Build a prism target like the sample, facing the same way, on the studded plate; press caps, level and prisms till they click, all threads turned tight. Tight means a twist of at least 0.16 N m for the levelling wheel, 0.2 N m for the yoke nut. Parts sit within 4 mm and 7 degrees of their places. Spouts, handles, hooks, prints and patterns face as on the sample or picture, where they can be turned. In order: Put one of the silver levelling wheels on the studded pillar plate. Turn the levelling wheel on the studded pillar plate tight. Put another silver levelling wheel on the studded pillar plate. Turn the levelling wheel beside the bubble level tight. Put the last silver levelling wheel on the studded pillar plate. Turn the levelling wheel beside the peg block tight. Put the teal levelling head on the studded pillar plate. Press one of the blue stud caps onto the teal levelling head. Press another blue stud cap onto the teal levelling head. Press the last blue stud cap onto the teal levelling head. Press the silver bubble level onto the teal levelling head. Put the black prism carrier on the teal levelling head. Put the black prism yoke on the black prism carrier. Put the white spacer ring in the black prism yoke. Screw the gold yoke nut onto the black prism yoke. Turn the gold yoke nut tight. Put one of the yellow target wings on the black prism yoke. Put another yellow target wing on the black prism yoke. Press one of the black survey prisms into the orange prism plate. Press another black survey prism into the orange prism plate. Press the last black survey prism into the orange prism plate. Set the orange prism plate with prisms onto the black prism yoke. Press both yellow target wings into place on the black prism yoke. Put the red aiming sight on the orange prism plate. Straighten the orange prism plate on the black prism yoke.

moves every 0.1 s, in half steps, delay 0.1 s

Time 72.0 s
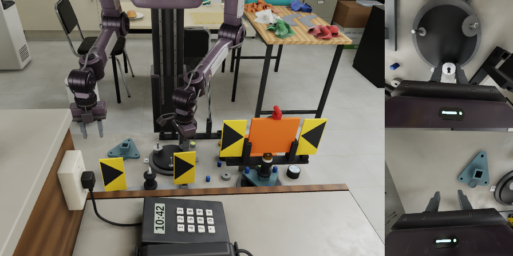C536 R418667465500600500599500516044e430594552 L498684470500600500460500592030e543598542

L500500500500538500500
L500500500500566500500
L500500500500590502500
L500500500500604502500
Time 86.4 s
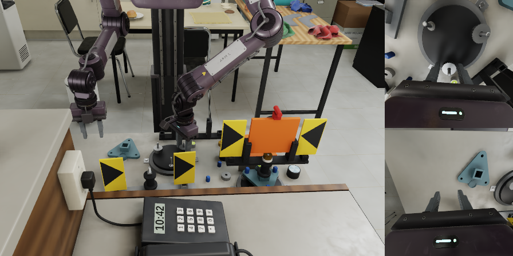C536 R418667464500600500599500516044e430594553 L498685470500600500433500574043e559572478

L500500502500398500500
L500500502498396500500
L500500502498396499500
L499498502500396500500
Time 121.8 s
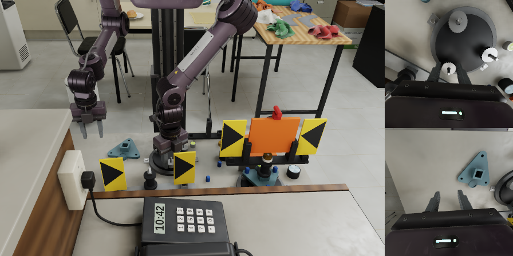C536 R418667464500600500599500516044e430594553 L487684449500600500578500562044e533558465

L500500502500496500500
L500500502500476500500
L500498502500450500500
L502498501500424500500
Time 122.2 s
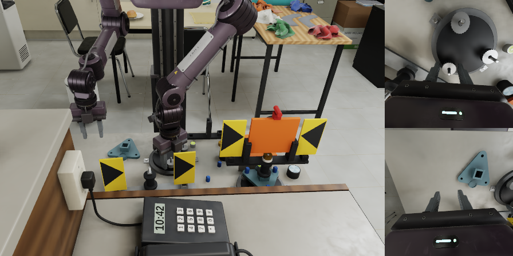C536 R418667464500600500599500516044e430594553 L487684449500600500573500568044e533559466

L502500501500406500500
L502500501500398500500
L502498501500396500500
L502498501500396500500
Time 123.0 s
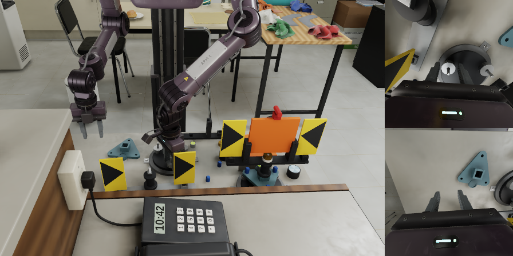C536 R418667464500600500599500516044e430594553 L487684449501600500438500578044e542571474

L500498502500396500500
L500500502498396500500
L500500502500396500500
L500498502500396500500
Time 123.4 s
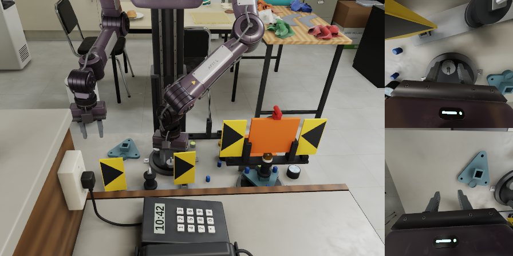C536 R418667464500600500599500516044e430594553 L487684449500600500400500509044e545577480

L500498502500396498500
L500500502500396498500
L500500502498396500500
L500498502498398500500
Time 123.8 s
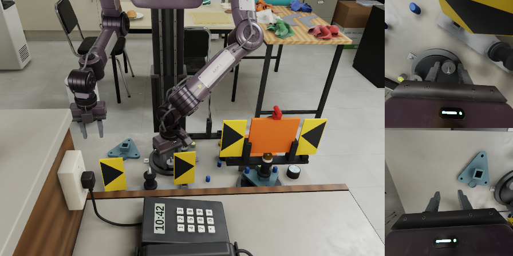C536 R418667464500600500599500516044e430594553 L487684449500600501425501434044e545583487

L500498502500398500500
L500498502500396500500
L500500502500396500500
L500500502498396499500
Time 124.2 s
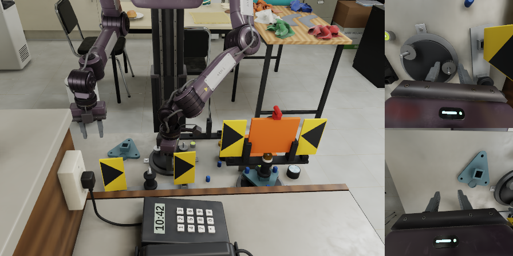C536 R418667464500600500599500516044e430594553 L487684449500600501495501400044e545589495

L500498502498396499500
L500498502500396500500
L500500502500398500500
L500500502498398500500
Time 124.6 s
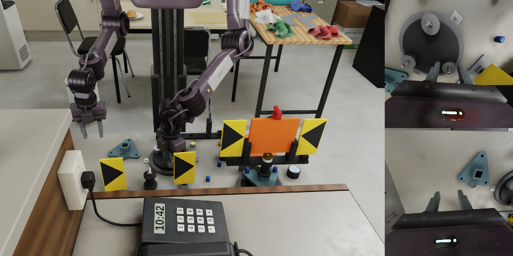C536 R418667464500600500599500516044e430594553 L487684449500600501569500428044e542594505

L500498502498396500500
L500498502500396500500
L500500502500398498500
L500498500500398498500
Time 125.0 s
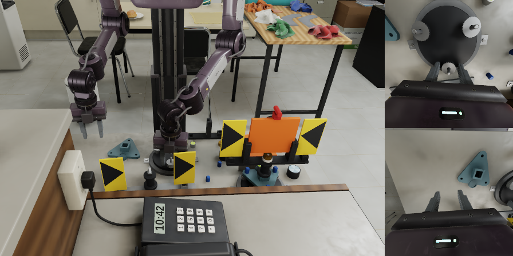C536 R418667464500600500599500516044e430594553 L487684449500600501600500501044e538597515

L500498502498404500500
L500500502498442500500
hold
L502498500500498498500
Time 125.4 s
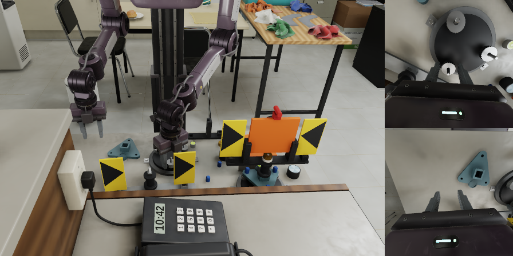C536 R418667464500600500599500516044e430594553 L487684449500600500579500561044e533598521

L502498501
L500498502500502500500
L500500502500502500460
L500500502500500500460
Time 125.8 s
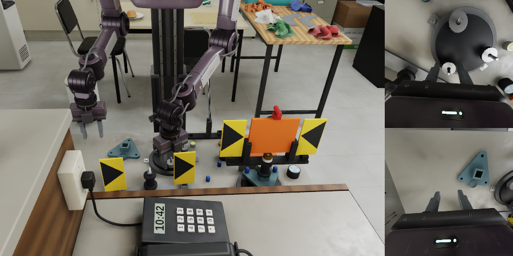C536 R418667464500600500599500516044e430594552 L487684449500600501578499562044e533598520

L500498502500500500460
hold
L502498501498500500460
L500500502498500500468
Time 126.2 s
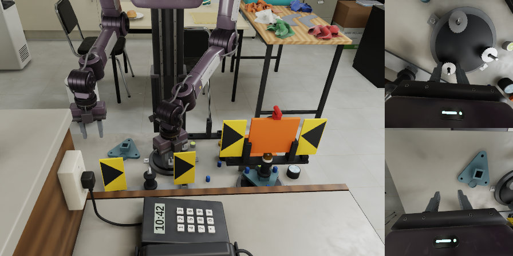C536 R418667464500600500599500516044e430594553 L487684449501600501578499562032e533598520

L500500502500504500500
L500500502500526502500
L500500502500550502500
L500500502500576500500
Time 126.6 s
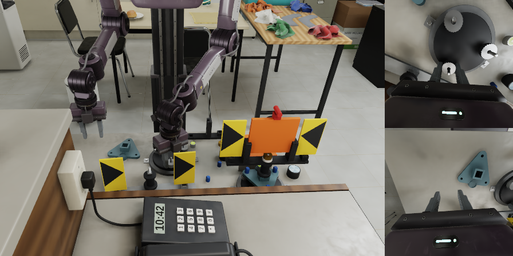C536 R418667464500600500599500516044e430594553 L487684449500600500583500555031e534598520

L500500502500596500500
L500500502500602500500e525492461
L500500500500604500500
L500500500500604502500
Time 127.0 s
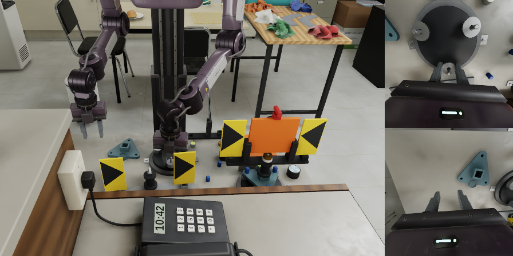C536 R419667464500600500599500516044e430594552 L487684449500600500598500480031e538597514

L498500500499604502500
L498500500498604500500
L498500500500604500500
L498500500500604502500
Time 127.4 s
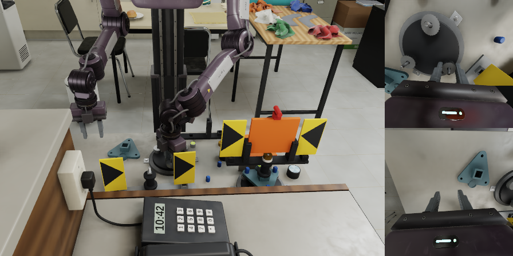C536 R419667464500600500599500516044e430594553 L487684449501600500553500415031e543594505

L499500502500604502500
L499500502500604500500
L499500502500604500500
L497500503500604502500
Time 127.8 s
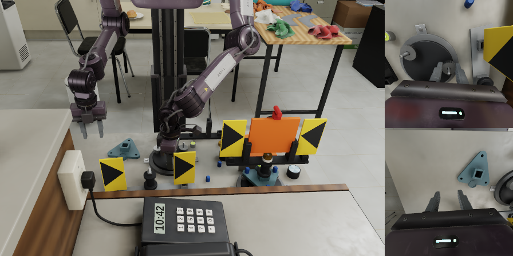C536 R418667464500600500599500516044e430594553 L487684449501600500475500403031e545589494

L499500502500604502500
L499500502500604500500
L500498502500604500500
L500498502500604500500
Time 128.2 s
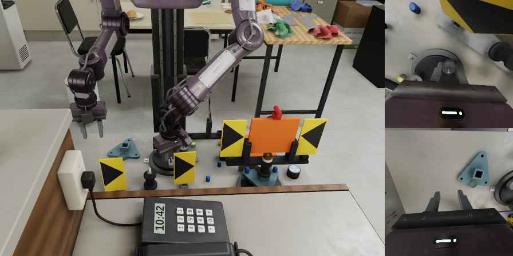C536 R418667465500600500599500516044e430594553 L487685449500600500413500451029e546583486

L500498502500604500500
L500498500500604500500
L498498500500604500500
L498498500500604500500
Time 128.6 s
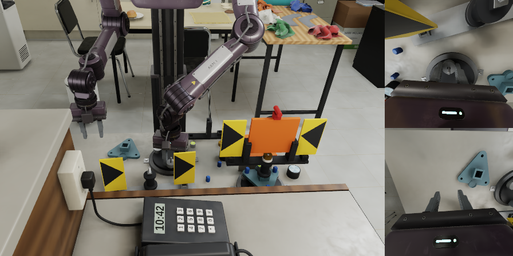C536 R418667464500600500599500516044e430594553 L487685449500600500404500529029e545577479

L498498500500604502500
L499498502500604502500
L499498502500604500500
L499498502500604500500
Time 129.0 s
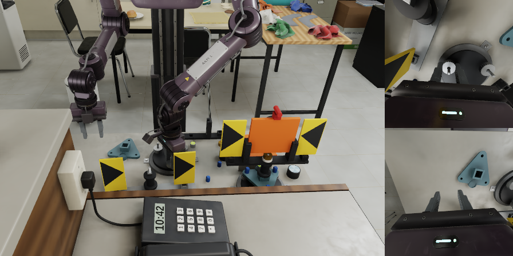C536 R418667464500600500599500516044e430594553 L487685449500600500455500589029e542570473

L499498502500604502500
L497498503502604500500
L497498503502604500500
L497498503500604502500
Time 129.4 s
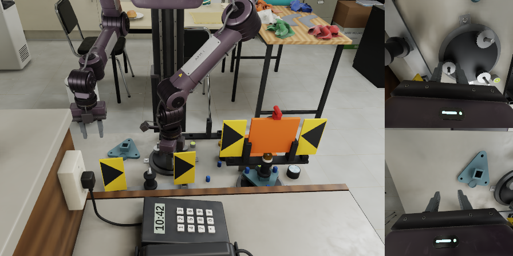C536 R418667464500600500599500516044e430594553 L488685449501600500523500597029e537563468

L497498503500596502500
L499498504502558500500
L499498504502520500500
hold
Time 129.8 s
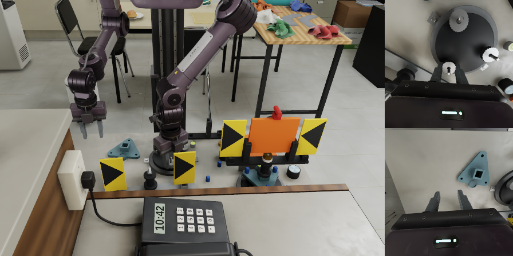C536 R418667464500600500599500516044e430594553 L487685449500600500579500562029e533558465

hold
L499498504502498500515
hold
hold
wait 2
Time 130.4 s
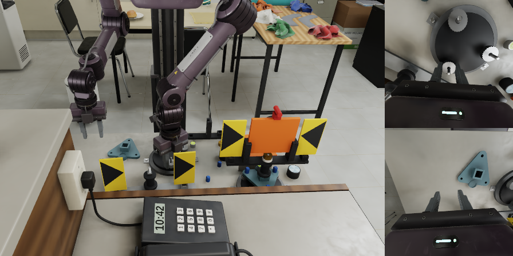C536 R418667464500600500599500516044e430594553 L487685449500600500579500561035e532558465

L500500502500498500500
L500500502500496500500
L502498501500474500500
L502498501500450500500
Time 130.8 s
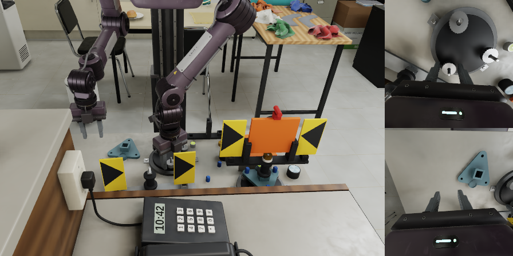C536 R418667464500600500599500516044e430594553 L487685449500600500576499565044e532558466

L502500501500424500500
L502500501498404500500
L502498501500398500500
L500498502500396500500
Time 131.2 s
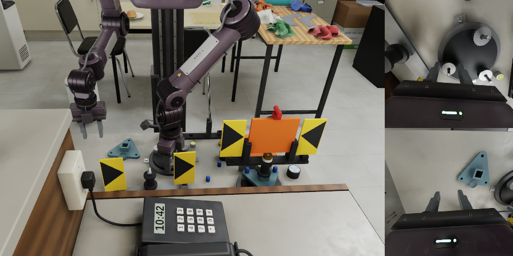C536 R418667464500600500599500516044e430594553 L487685449500600500524500597044e537563468

L502500501500396500500
L502500501500398500500
L502498501500396498500
L500498502500396498500
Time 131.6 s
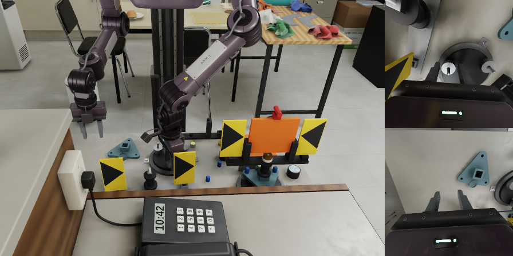C536 R418667464500600500599500516044e430594553 L487685449500600501447499585044e541569472

L500500502498396500500
L500500502498398500500
L500498502500398500500
L500498502500396500500
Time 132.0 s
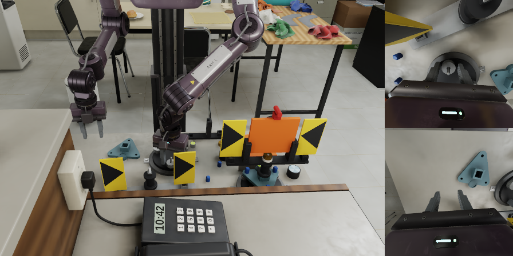C536 R418667464500600500599500516044e430594553 L487685449500600500402500520044e544576478

L502500501500396498500
L502500501500396498500
L500498502498396500500
L500498502498398500500
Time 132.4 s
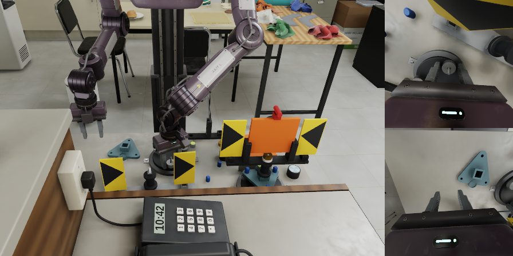C536 R418667464500600500599500516044e430594553 L487685449500600501418501443044e545582484

L500498502500398500500
L499500502500396500500
L499500502500396500500
L500498502500398500500
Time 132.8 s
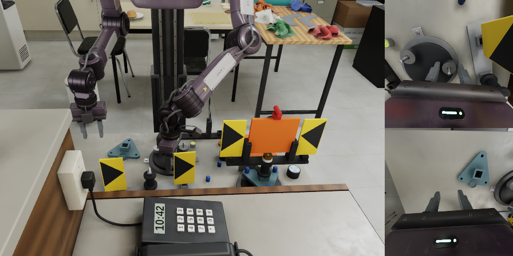C536 R418667464500600500599500516044e430594553 L487685449500600501484501401044e545587493

L500498500500398498500
L500500502500396498500
L500500502498396500500
L500498502498398500500
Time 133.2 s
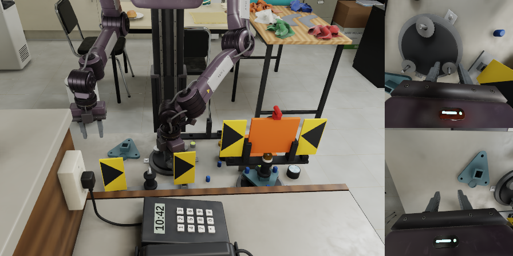C536 R418667464500600500599500516044e430594553 L487685449500600501560501420044e543593502

L500498502500398498500
L500498502500398498500
L500500502498396500500
L500500500498396500500
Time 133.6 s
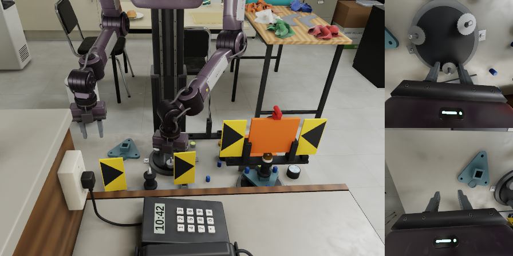C536 R418667464500600500599500516044e430594553 L487685449500600501599500488044e539597512

L500498502498398499500
L500498502500398498500
L500498500500398500500
L502498500498398500500
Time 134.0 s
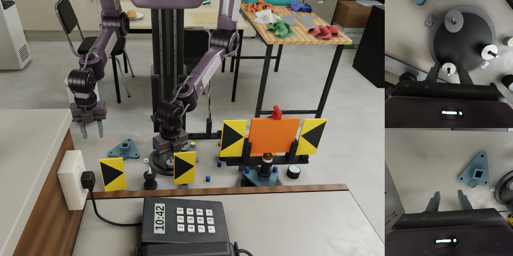C536 R418667464500600500599500516044e430594553 L487685449500600501577499564044e534598520

L502500501498398499500
L500500502500404498500
L500498502500442500500
hold
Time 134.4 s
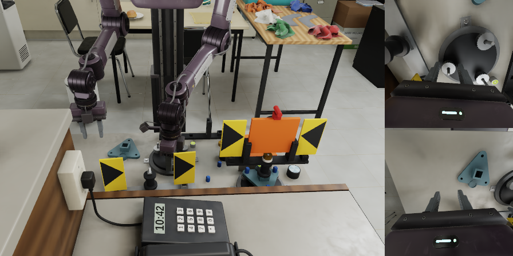C536 R418667464500600500599500516044e430594553 L487685449500600501514499599044e526598523

L502500501498498499500
hold
L502498501500502500500
hold
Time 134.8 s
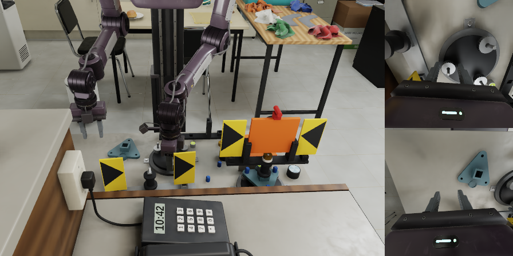C536 R418667464500600500599500516044e430594553 L487685449500600500511500599044e526598524

L500498502500500500460
L500500502500500500460
L500500502500500500460
hold
hold
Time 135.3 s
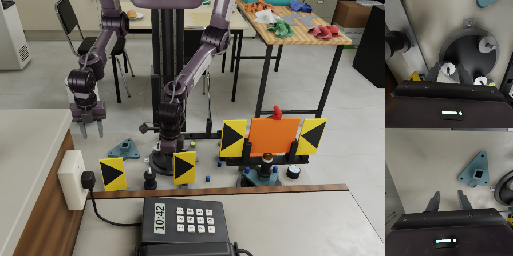C536 R418667464500600500599500516044e430594553 L487685449500600500512500599044e526598524

L502498501500500500468
L503498503500504500500
L503498503500526500500
L503498503500552500500
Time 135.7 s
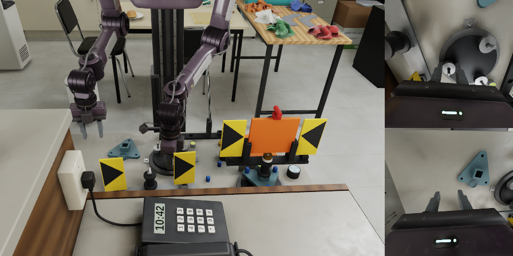C536 R418667464500600500599500516044e430594553 L487685449500600500513500599029e526598524

L500498502500578500500e529502485
L500498502500596500500
L502498501500606500500
L500498502500608500500
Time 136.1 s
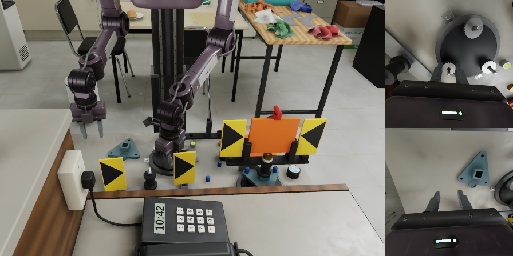C536 R418667464500600500599500516044e430594553 L487685449500600500563500578029e532598521

L500498502500606500500
L500498502500606500500
L500498502500606500500e523490457
L500498500502606500500
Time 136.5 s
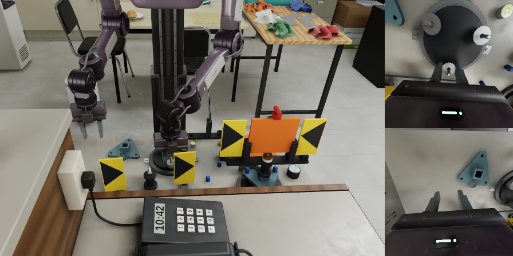C536 R418667464500600500599500516044e430594553 L487685449500600500599500517029e537598516

L500498500502606500500
L498498500500604500500
L498498500500604500500
L498498500500604500500
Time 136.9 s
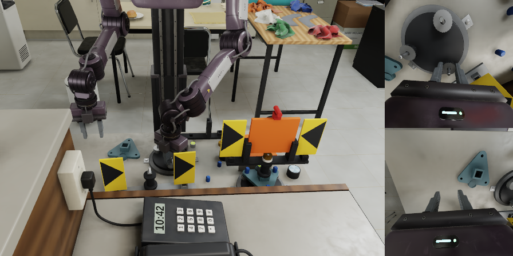C536 R419667464500600500599500516044e430594553 L487685449500600500573500431029e542594506

L499498502500604500500
L499498502500606500500
L499498502500606500500
L497498503500604500500
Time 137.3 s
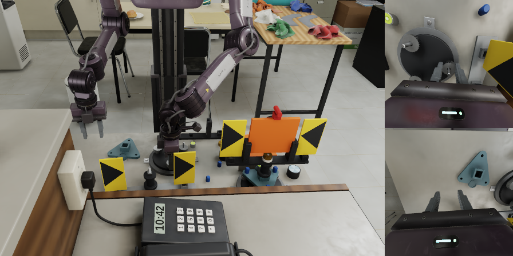C536 R419667464500600500599500516044e430594553 L487685449500600500499500400029e545589496

L497498503500606500500
L497498503500606500500
L499498504502604500500
L499498504502604500500
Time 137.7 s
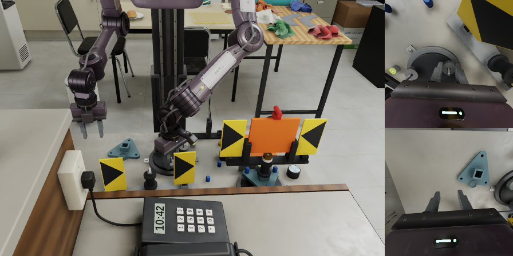C536 R419667464500600500599500516044e430594553 L487685449500600500426500432029e546583487

L499498504500606500500
L499498504500606500500
L499498504502606500500
L499498504502606500500
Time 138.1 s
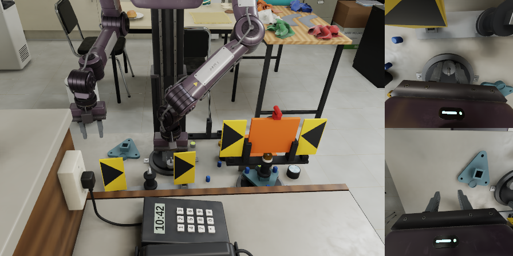C536 R418667464500600500599500516044e430594553 L487685449500600500400500507029e545577480

L499498504500606500500
L499498504500604500500
L501498504500606500500
L501498504500598500500
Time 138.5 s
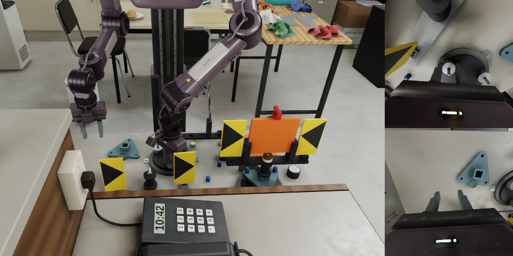C536 R418667464500600500599500516044e430594553 L487685449500600500437500578029e542571474

L501498504500560500500
L500498502500524500500
hold
hold
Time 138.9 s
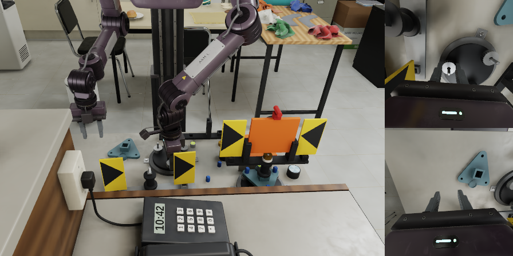C536 R418667464500600500599500516044e430594553 L487685449500600500477500597031e540567471

hold
hold
L499498502
L497498503
hold
hold
L497498503500504500512
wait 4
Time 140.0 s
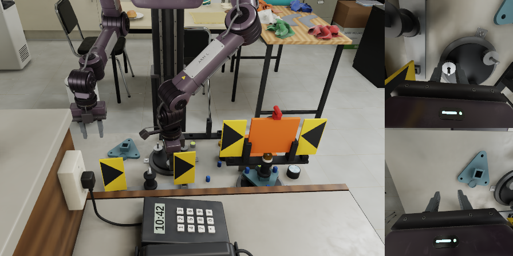C536 R419667464500600500599500516044e430594553 L487685449501600500478500597030e540567471

hold
L502498501500502500500
hold
hold
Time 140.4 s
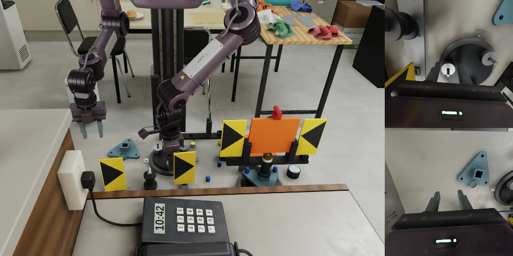C536 R418667464500600500599500516044e430594553 L487685449500600500480500598042e539567471

hold
hold
L504500501
hold
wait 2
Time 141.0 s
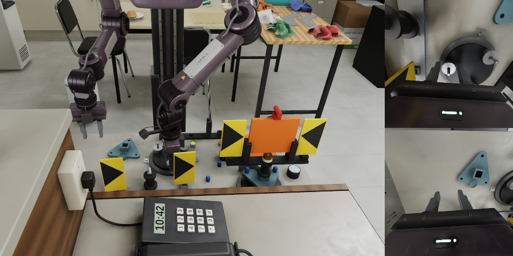C536 R418667464500600500599500516044e430594553 L487685449500600500480500598042e540567471

R519502512500504500504 L507474504500492500500
R540504521500508500500 L517450510500480500500
R560510529498516500500 L543444523500458500500
R574518535498522500500 L569450537500440500500
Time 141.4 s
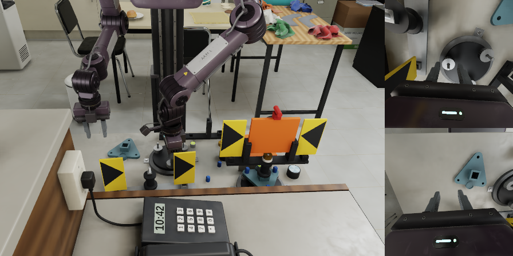C536 R422668467500600501599500513048e428593555 L489680450500600500473500596042e545565470

R577526537500522500500 L582462540500432500500
R570532532500520500500 L582474542500430500500
R547534524500516500500 L577484539500428500500
R524530513500510500500 L573488538500428500500
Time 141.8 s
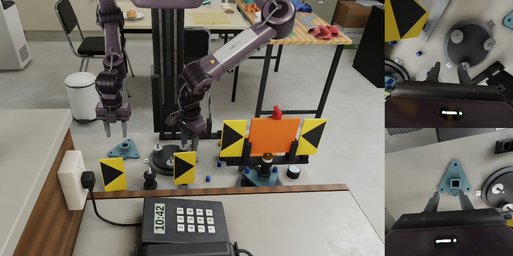C536 R439673474500600500600500496048e424591559 L505671458500600500430500571042e567563475

R510518506 L569490539500428500500
L569490537500428500500
L569492537500430500500
R500498500 L569494537500430500500
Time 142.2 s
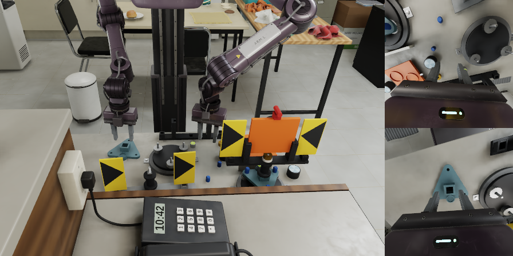C536 R442678476500600500600500492048e425592558 L521669466500600500403500523042e584563487

L568496535500430498500
L566496535500428500500
L569496537500428500500
L571496538500430500500e541468552
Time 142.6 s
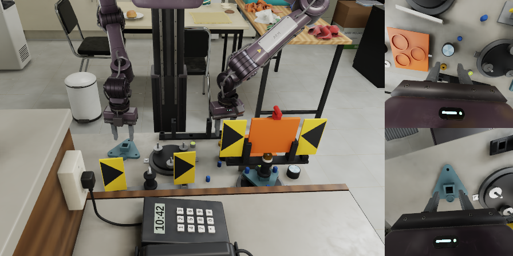C536 R442678476500600500600500492048e425592558 L535668473500600500403500475042e596559500

L573498540500430500500
L578498541500430500500
L583498544500432500500
L580498542500438500500
